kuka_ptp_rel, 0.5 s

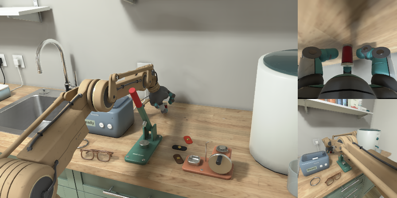R joints -4 79 102 -20 71 -13, 889 -15 31, 34 -30 -89, 90 38 22, 46, tips 0 -33 110, 29 17 110, -29 17 110. Torso joints 144. Camera -280 -460 630, 83 38 -41, 39 -92 -6

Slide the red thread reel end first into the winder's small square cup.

PTP_REL {A1 0.04, A2 -0.17, A3 0.21, A4 0.02, A5 -0.01, A6 -0.04}
GRIP(36.3)
SET_thumb({thumb_x 0.0, thumb_y 4.3, thumb_z 0.1})
SET_index({index_x -4.4, index_y -2.6, index_z -0.4})
SET_middle({middle_x 4.2, middle_y -2.8, middle_z 0.0})
